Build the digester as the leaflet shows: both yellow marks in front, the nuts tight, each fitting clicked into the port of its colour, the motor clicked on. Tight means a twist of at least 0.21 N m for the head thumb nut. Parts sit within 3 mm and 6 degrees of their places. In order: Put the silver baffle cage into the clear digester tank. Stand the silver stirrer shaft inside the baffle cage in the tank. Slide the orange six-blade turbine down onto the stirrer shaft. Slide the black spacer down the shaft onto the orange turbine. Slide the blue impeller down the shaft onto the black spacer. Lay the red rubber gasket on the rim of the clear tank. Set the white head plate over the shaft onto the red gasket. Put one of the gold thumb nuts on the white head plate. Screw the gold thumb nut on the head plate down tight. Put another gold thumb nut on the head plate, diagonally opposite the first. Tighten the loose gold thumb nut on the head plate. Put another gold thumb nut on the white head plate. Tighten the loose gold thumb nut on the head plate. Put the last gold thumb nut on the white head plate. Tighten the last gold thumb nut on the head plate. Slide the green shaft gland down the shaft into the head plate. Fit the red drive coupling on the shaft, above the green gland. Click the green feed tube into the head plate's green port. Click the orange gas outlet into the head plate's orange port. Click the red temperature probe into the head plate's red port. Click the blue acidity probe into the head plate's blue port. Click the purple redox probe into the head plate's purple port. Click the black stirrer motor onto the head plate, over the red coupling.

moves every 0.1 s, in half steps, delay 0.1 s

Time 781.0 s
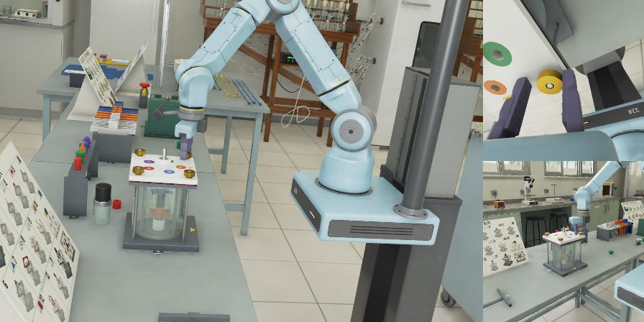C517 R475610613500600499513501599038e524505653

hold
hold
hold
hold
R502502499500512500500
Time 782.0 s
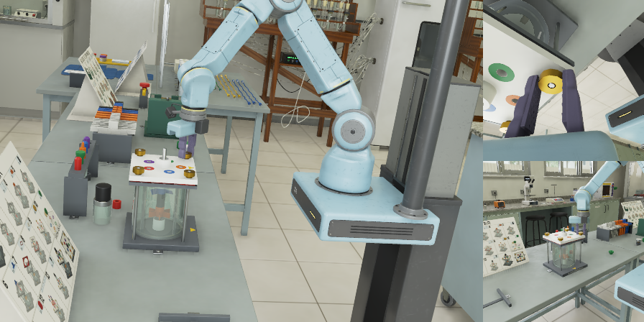C517 R477610612500600499563501577025e526503648

R506502489500610500500
R503502488500612500500
R500502487500614500500
R496502486500612500500
R494502487500612500500
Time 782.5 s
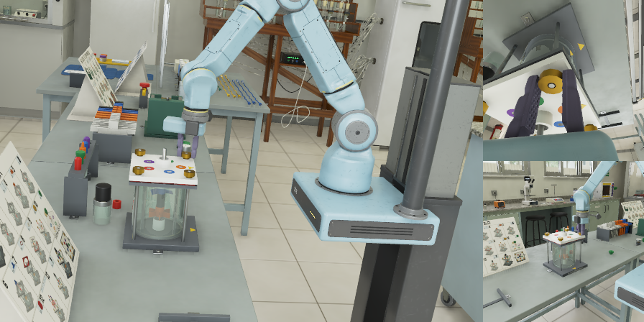C517 R478610609500600499598500482025e529500637

R490502489500612500490
R489502490500612500500
R486502493500612500500
R485502496500614500500
R484502499498614501500
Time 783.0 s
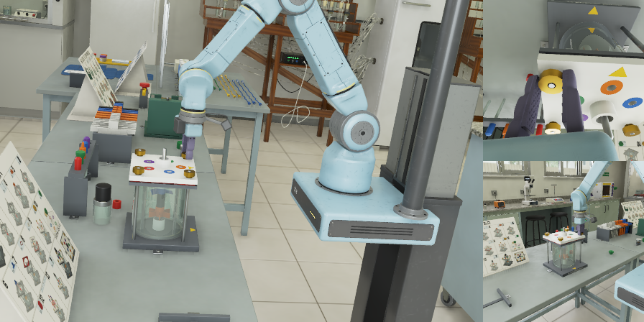C517 R477610607500600500531500405025e531500626

R483502501498614501500
R485502505497614499500
R485502507499612498500
R487502510500612500500
R488502512500614500500
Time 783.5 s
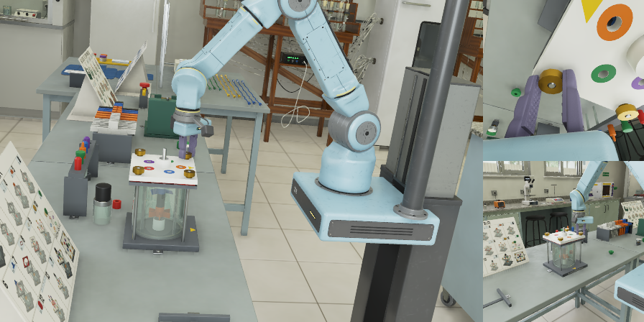C517 R473610607500600499431499428025e532502617

R492502515500612500500
R494502516500614500500
R497502517500614500500
R500502515500614500500
R503502516499614498500e507510468
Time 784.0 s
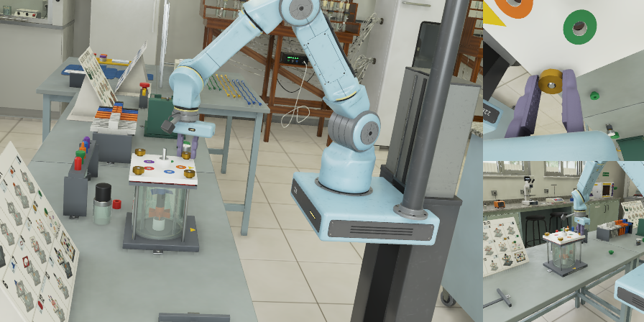C517 R472610610500600499404500526025e533504607

R507502515499612498500e507512468
R510502511499612498500e508514461
R510502508499614498500
R512502508499612498500
R512502503499604498500
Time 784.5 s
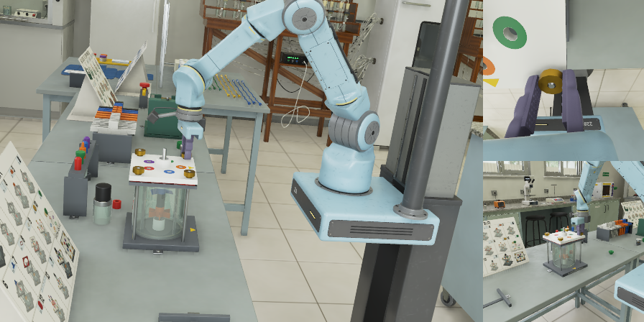C517 R474610612499600499477501597025e536507596

R510502502499586498500
R509502500499570498500
R506502499499556498500e506526462
R504502500499544498500e505534454
R504502498500534500500e505536454
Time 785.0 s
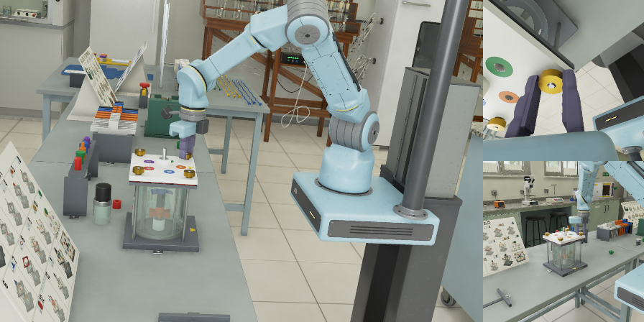C517 R476611612500600499545501590025e538513585

R502502499500524500500e503530463
hold
hold
hold
hold
R500502500500504500510
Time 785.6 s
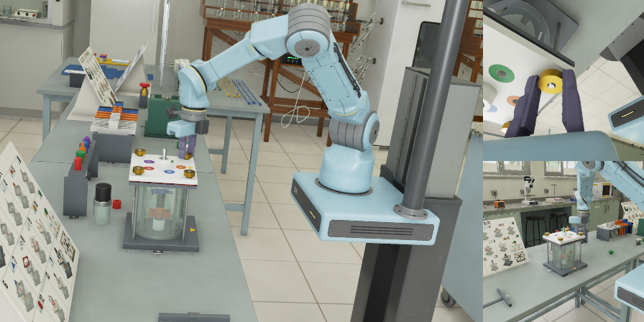C517 R477611612500600499555501583025e539519578

R500502500500504500509
hold
hold
R500494500
R501480502e509502491
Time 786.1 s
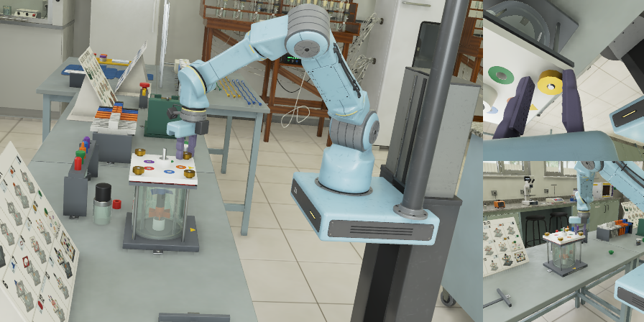C517 R477611612500600499557501582034e539519577

R502466508500496500500e512498492
R499460516500488500500e510484508
R492460539501478502517e498470534
R481464577502462504500e480460562
R473474607503448505500e463458586
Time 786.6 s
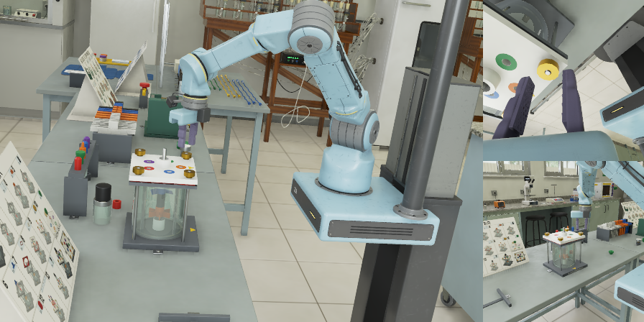C517 R476602617499600499549501587037e541516580

R471490622503438507500
R471514622502434508500
R474542609502434508500
R475562598501436506500
R479576587499438507500
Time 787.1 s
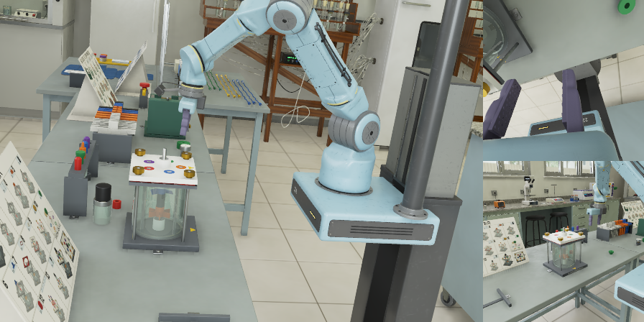C517 R469603648493600499494501600051e527508606

R479588583497438508500
R481598577496438506500
R480602575496438506500
R483604572496440506500
R486596566496446506500
